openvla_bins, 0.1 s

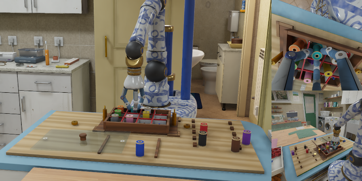R -7 75 1444, -1 97 26, 93 10 -34, 24, tips 0 -20 146, 18 10 146, -17 9 145. Base. Camera 501, 1 -97 -25

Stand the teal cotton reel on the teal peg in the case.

128 127 128 128 128 128 50 128 128 128 129 128 128 128 128 128 128 128 128
